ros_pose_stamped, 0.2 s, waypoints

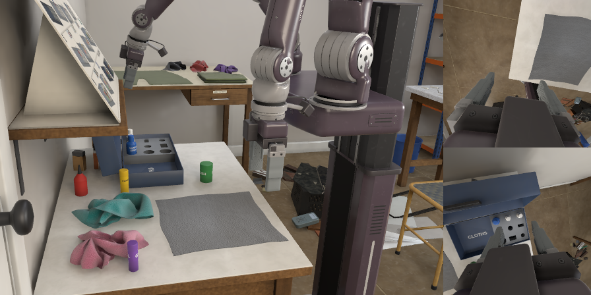R 515 -413 274, 24 -23 -94, -3 -97 23, 60. L 270 302 221, 0 0 -100, 1 -100 0, 94. Base. Camera 554 1064 574, -23 -91 -35, -97 23 3
right_pose: {position: {x: 0.5150, y: -0.4126, z: 0.2742}, orientation: {x: 0.986, y: -0.001, z: 0.122, w: 0.115}}
right_gripper: {position: 0.0603}
left_pose: {position: {x: 0.2703, y: 0.3019, z: 0.2214}, orientation: {x: -1.000, y: -0.004, z: -0.001, w: 0.001}}
left_gripper: {position: 0.0940}
base: {forward: 0.0000, left: 0.0000, turn_left: 0.000}

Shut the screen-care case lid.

right_pose: {position: {x: 0.5400, y: -0.3492, z: 0.2835}, orientation: {x: 0.991, y: -0.002, z: 0.125, w: 0.038}}
left_pose: {position: {x: 0.2700, y: 0.3012, z: 0.2221}, orientation: {x: -1.000, y: 0.000, z: 0.000, w: 0.001}}
base: {forward: -0.0001, left: 0.0001, turn_left: -0.001}
